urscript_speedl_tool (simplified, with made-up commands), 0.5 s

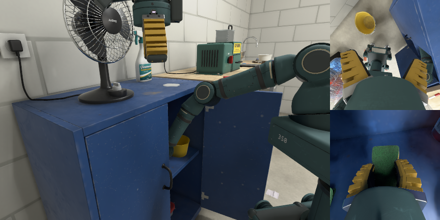R -159 556 874, -74 46 50, 56 -2 83, 41. L -23 20 379, 0 100 0, -14 0 99, 87. Camera 592, -1 32 95, 100 3 0

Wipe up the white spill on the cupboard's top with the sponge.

right: speedl(in_tool([-0.037, 0.032, -0.206, -0.07, 0.27, 0.00]), a=5)
right: rq_move(146)
left: speedl(in_tool([0.000, 0.000, 0.000, 0.00, 0.00, 0.00]), a=5)
left: rq_move(1)
